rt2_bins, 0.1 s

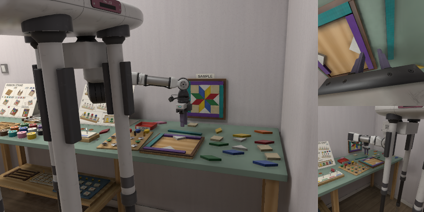R 715 -186 83, -2 0 -100, 100 -7 -2, 36. Base. Camera -584 -583 479, 90 38 -21, 38 -93 -4

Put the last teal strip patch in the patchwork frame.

0 141 125 126 129 127 126 171 128 128 128
